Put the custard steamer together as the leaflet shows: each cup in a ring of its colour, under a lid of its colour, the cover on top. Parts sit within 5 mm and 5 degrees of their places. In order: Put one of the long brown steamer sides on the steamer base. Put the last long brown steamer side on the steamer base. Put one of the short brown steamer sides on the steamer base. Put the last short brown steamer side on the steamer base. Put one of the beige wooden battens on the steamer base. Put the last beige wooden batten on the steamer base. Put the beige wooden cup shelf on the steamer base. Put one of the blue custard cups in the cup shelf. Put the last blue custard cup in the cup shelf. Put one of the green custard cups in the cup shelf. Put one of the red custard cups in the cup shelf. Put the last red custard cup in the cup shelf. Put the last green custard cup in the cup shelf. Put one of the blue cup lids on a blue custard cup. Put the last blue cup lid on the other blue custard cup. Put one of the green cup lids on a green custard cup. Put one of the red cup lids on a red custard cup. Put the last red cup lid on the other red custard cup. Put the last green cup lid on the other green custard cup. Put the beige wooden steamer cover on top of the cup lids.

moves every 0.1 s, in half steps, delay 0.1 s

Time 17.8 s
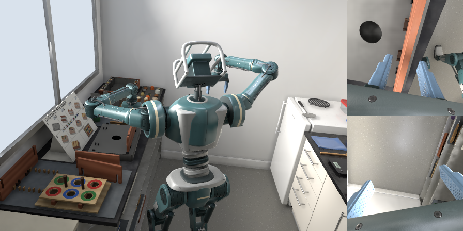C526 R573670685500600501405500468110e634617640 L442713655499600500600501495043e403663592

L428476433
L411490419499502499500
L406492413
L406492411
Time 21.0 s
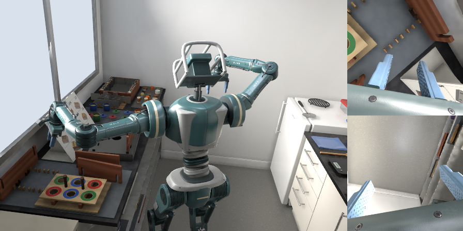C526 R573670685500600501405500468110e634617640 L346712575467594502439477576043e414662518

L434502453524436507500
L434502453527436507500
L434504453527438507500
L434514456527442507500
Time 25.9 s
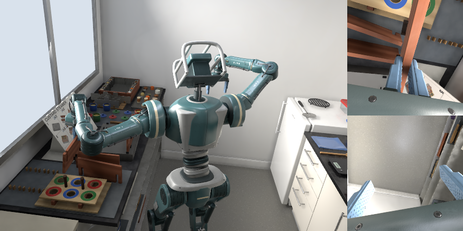C526 R573670685500600501405500468110e634617640 L385702578488599499401488507012e420663511

L517500613
L515498612501500496500
L515498612499498496500
L515500615500498494500
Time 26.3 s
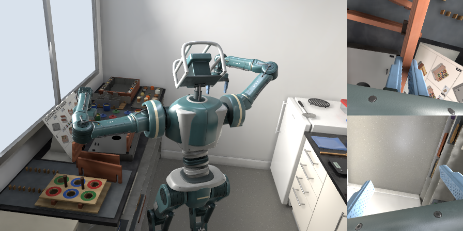C526 R573670685500600501405500468110e634617640 L388702601492600499401492507012e407661529

L515500615
L515500612501500496500e478498609
Re500496500 L515498612e487492609
L515498612500500497500e495488612
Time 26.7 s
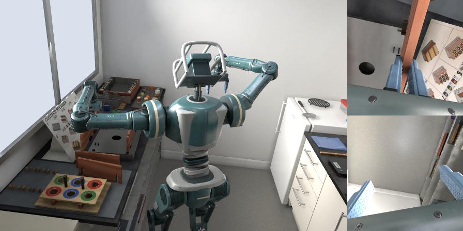C526 R573670685500600501405500468110e634617640 L391703625495600499400495506012e399661552

L515500612500500497500
L515506609501498496500
L514518599501498496500
L510542575
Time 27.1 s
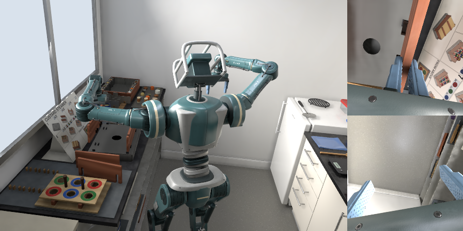C526 R573670685500600501405500468110e634617640 L394703649498600498400498505012e399660576

L505562548
L501562521500500500500
L500548506
L499526499
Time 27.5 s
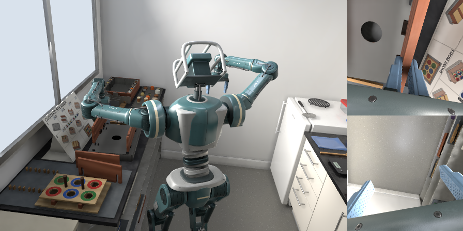C526 R573670685500600501405500468110e634617640 L395714660499600498400499505012e401663586

L500508497
hold
hold
L499508499
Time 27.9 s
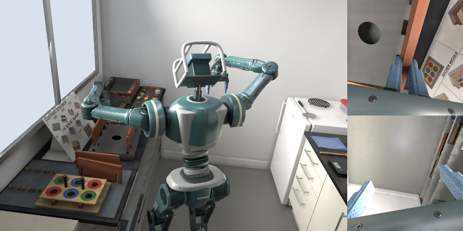C526 R573670685500600501405500468110e634617640 L395718660499600498400499505012e401665586

L500520497
L500526497
L500522497
L499522499
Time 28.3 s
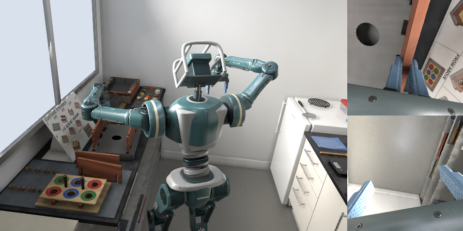C526 R573670685500600501405500468110e634617640 L395722660499600498400499505012e401666586

L500520500e500500500
L500514500
L500506497501500499500
hold
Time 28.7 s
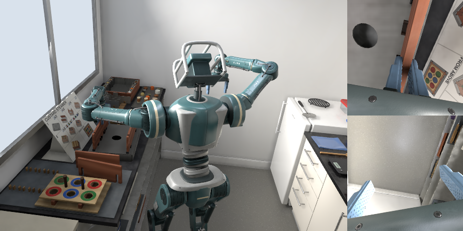C526 R573670685500600501405500468110e634617640 L395725660499600499400499505012e401666586

hold
L499502499500500500523
L499496499
L500478500
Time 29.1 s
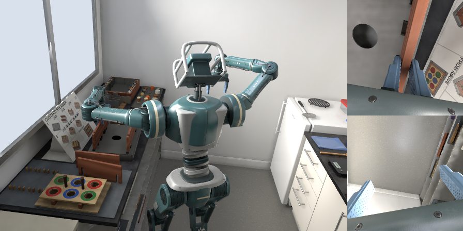C526 R573670685500600501405500468110e634617640 L395725659499600498400500505020e401666586

L501456501
L506430500
L513414496
L535414490
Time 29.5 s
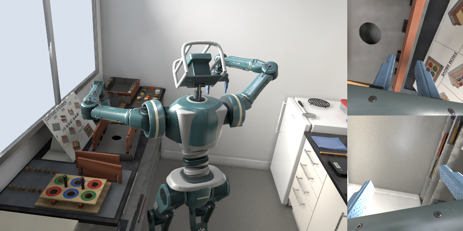C526 R573670685500600501405500468110e634617640 L396714659499600499400500505035e401664586

L558424485
L575440482e499476490
L585454478
L589464476
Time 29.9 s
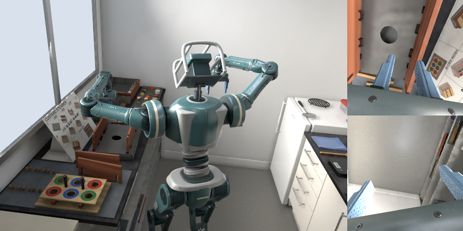C526 R573670685500600501405500468110e634617640 L408699656499600499400499505035e401659584

L585466478
L568474483
L545482489
L523490494
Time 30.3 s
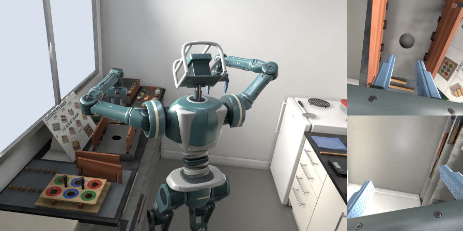C526 R573670685500600501405500468110e634617640 L424693653499600499400499505035e401657584

L508496500
hold
hold
hold
B500500503
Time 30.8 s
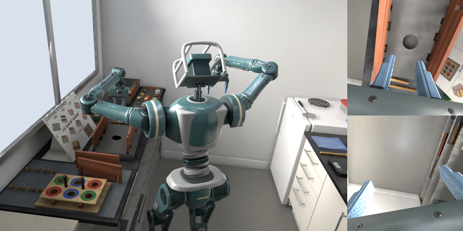C526 R573670685500600501405500468110e634617640 L426692652499600499400499505035e401656585

B500500509
B500499517
L499500499 B501499524
B501498531
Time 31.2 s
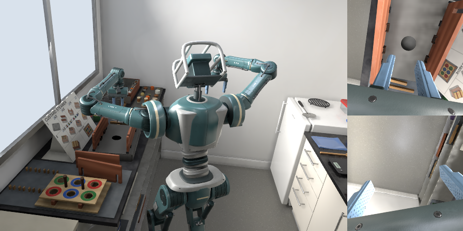C526 R571670686500600501406500465110e633617642 L424692650499600499400500502035e401656582

B501498538
B501498544
B501498550
B501498556
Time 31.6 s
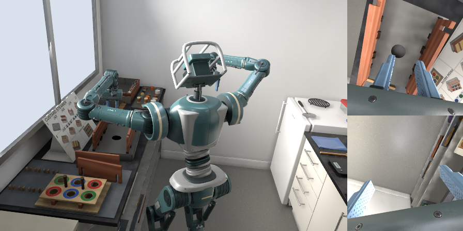C526 R559670690500600501410500456110e625617653 L417692638500600499400499492035e401656568

B501497561
B501497566
B501497570
B502497575
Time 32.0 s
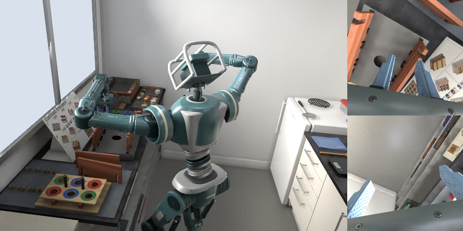C526 R536670693500600501421500439110e605617672 L407692615500600499404500472035e406656539

B502497578
B502496582
B501496584
B501496586
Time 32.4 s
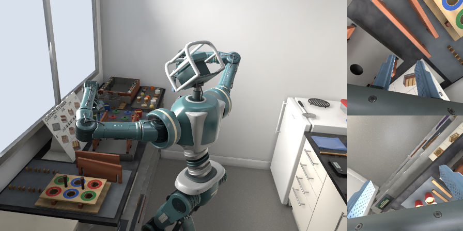C526 R512670692500600501435500424110e588617684 L402692589500600499411500454035e414656519

B502496587
B502496588
B502496588
B502497587
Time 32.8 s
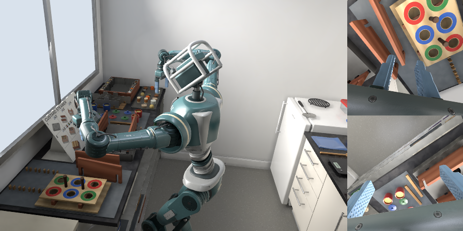C526 R481670682500600501459500409110e551617697 L403692553500600499428500430035e438656486

B502496587
B502496585
B502496583
B502497580
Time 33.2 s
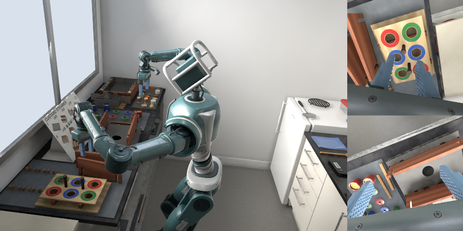C526 R458670669500600501480501402110e528617699 L412692526501600499445500416035e457656470

B501497578
B501497574
B501497569
B502497564
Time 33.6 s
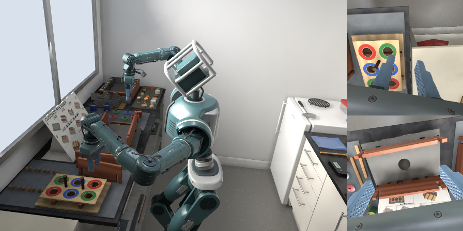C526 R439670650499600501502501400110e501617695 L426692500501600499466500406035e483656456

B502497560
B501497554
B501498548
B501498542
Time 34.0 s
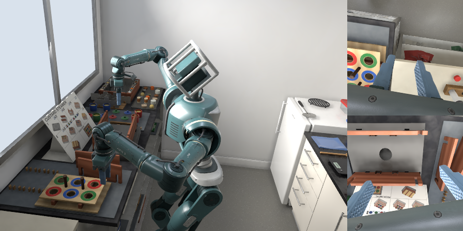C526 R428670633499600500520501402110e480617688 L441692483501600499483500402035e505656450

B501499536
B500499529
B500499521
B500499514
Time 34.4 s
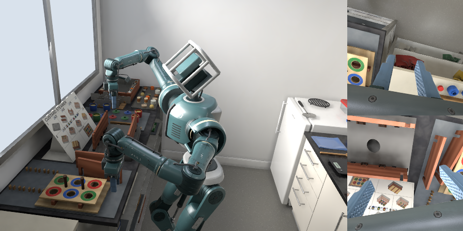C526 R422670622499600500530501405110e468617682 L452692474501600500493500400035e519656448

B500500507
hold
hold
hold
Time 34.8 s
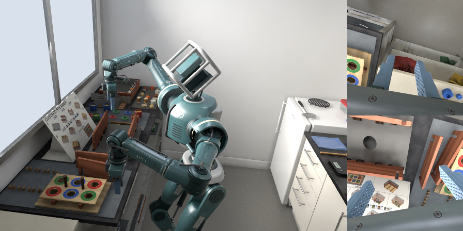C526 R421670619499600500533500406110e466617680 L454692472501600500496500400035e522656448

hold
hold
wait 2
R500500506500504500500
R500498511497508500500
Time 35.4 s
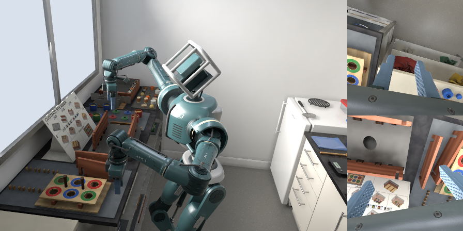C526 R421670619499600500533500406110e466617680 L454692472501600499496500400035e522656448

R501498518497514500500
R501498524494520500500
R501498530493524499500e521516527
R503498534492530497500e525520531
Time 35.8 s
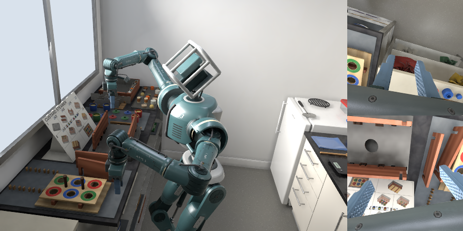C526 R421670623499600498524498403110e468619684 L454692472501600500496500400035e522656448

R507502538489534497500e527528535
R508506540487538496500e528536540
R510508538486540494500e528542540
R511512534484542490500e525550540
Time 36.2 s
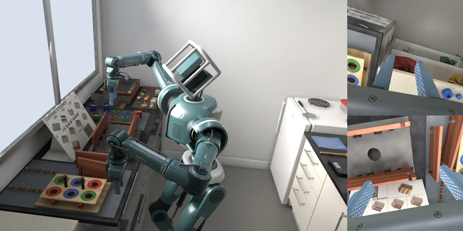C526 R422670632500599488496488401110e475627693 L454692472501600500496500400035e522656448

R514516528482542487500e522556537
R515522521480542486500e518566535
R517526511479540482500e511574531
R517530500479538479500e504578524
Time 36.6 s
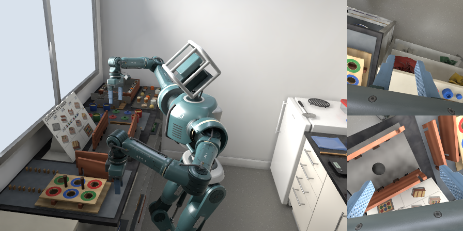C526 R425673637503597476469478408110e478637699 L454692472501600500496500400035e522656448

R516530487479536476500
R516530473480532474500
R517528460482526473500e476588498
R517534446482508476500e456600487
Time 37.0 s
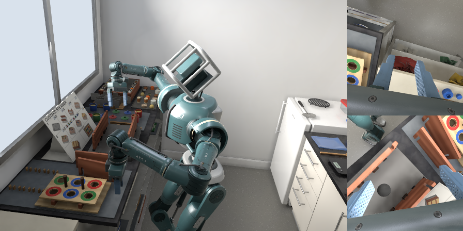C526 R429680634511590458439473425110e476658703 L454692472501600500496500400035e522656448

R514544438480478486500e445600473
R510548428480452500500e437592459
R500550424483452503500e429580446
R483542418489470500500e430556440
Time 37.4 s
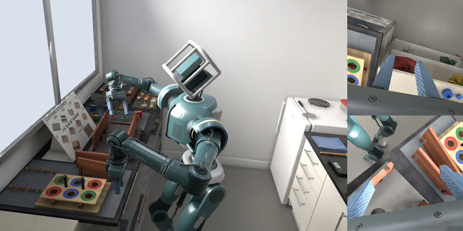C526 R431688623525583450447468421110e467674698 L455692472501600499496499400035e522656448

R475536418499488499500e432532440
R473530416504494499500e434514439
R476528416510494501500e435500438
R481526418513492504500e437492433
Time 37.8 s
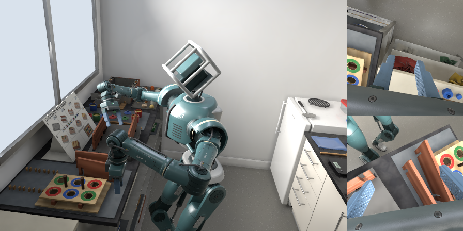C526 R426697603534582453460467414110e449682681 L454692472501600499496499400035e522656448

R483522421516492507500e441484432
R485520425518492510500e445476430
R486518432520492514500e451464433
R486516441520494517500e459460439
